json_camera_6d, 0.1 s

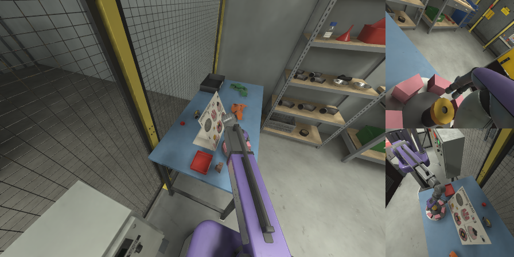R 321 86 892, 0 69 72, 99 10 -9, 57, tips 13 11 121, 25 84 123, 7 84 123, -8 29 72, -18 31 62. Base. Camera 837, 0 -70 -72
{"arm": {"position": [0.321, 0.086, 0.892], "rotation": [0.138, -0.713, 0.688, 0.990, 0.101, -0.093], "gripper": 0.057, "thumb": [0.013, 0.011, 0.121], "index": [0.025, 0.084, 0.123], "middle": [0.007, 0.084, 0.123], "ring": [-0.008, 0.029, 0.072], "little": [-0.018, 0.031, 0.062]}, "base": [0.000, 0.000, 0.000]}

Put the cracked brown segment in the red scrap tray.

{"arm": {"position": [0.315, 0.078, 0.877], "rotation": [0.146, -0.712, 0.687, 0.989, 0.107, -0.099], "gripper": 0.057, "thumb": [0.014, 0.012, 0.122], "index": [0.024, 0.084, 0.123], "middle": [0.007, 0.084, 0.123], "ring": [-0.008, 0.031, 0.077], "little": [-0.017, 0.032, 0.068]}, "base": [0.000, 0.000, 0.000]}
